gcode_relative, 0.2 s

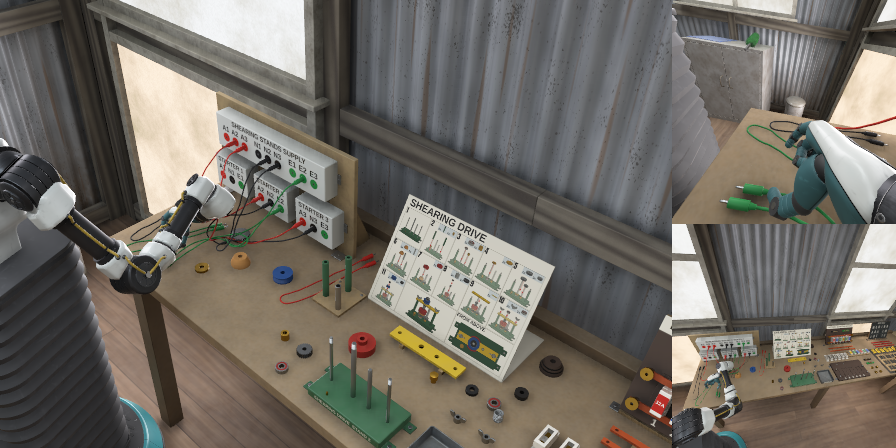R 385 -205 46, -41 30 -86, 44 89 10, 42, tips 15 8 117, 15 86 118, 7 43 74, -10 40 66, -22 39 60. Base. Camera -830 -1340 1271, 72 36 -59, 44 -90 0

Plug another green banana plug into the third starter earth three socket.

G91 G1 X0.2 Y0.6 Z-1.9 A0.0 B0.0 C0.0 S41.8
